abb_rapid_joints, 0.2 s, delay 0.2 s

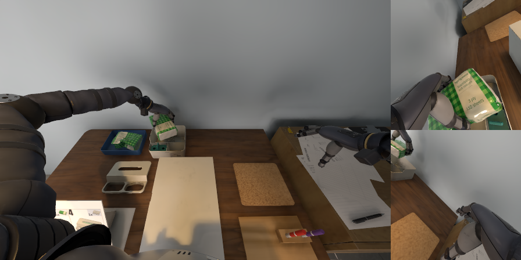R joints 58 89 -56 123 81 -45 12, 482 -328 303, 16 7 -98, 89 41 18, 96, tips 15 -12 123, 21 106 124, 4 106 125, -13 107 122, -28 104 102. L joints 97 54 -115 82 119 -41 -37, 603 285 194, -2 3 -100, -63 78 4, 77, tips 16 6 124, 21 -86 125, 4 -85 125, -13 -88 121, -28 -90 109. Torso joints 721. Base. Head 12 46. Camera 130 17 684, 68 14 -72, 20 -98 0
T_ROB_R: MoveAbsJ [57.7,89.2,-56.2,122.9,81.3,-44.9,12.5], vmax, fine, tool0;
T_ROB_R: g_MoveTo 96.0;
T_ROB_R: Set_thumb [15.0,-12.1,123.1];
T_ROB_R: Set_index [21.1,105.7,124.2];
T_ROB_R: Set_middle [4.0,106.3,125.3];
T_ROB_R: Set_ring [-12.5,106.7,121.6];
T_ROB_R: Set_little [-28.1,104.4,102.2];
T_ROB_L: MoveAbsJ [97.0,53.9,-114.8,81.9,118.7,-41.4,-37.3], vmax, fine, tool0;
T_ROB_L: g_MoveTo 76.6;
T_ROB_L: Set_thumb [15.7,6.1,123.8];
T_ROB_L: Set_index [21.0,-85.9,125.4];
T_ROB_L: Set_middle [3.9,-85.1,125.4];
T_ROB_L: Set_ring [-12.6,-88.4,121.4];
T_ROB_L: Set_little [-28.0,-90.4,108.8];
Set_torso [720.9];
Set_base [0.0,0.0,0.0];
Set_head [11.5,45.9];

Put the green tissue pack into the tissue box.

T_ROB_R: MoveAbsJ [57.6,89.4,-56.3,122.9,81.4,-44.6,12.3], vmax, fine, tool0;
T_ROB_R: Set_thumb [14.9,-12.0,123.1];
T_ROB_L: MoveAbsJ [97.2,53.9,-114.9,82.0,118.5,-41.4,-37.0], vmax, fine, tool0;
T_ROB_L: g_MoveTo 61.5;
T_ROB_L: Set_thumb [14.9,1.2,124.7];
T_ROB_L: Set_index [21.0,-83.7,125.4];
T_ROB_L: Set_middle [3.9,-83.1,125.1];
T_ROB_L: Set_ring [-12.6,-86.4,121.7];
T_ROB_L: Set_little [-27.7,-89.3,109.0];
Set_base [0.0,0.0,10.0];
Set_head [11.6,45.9];
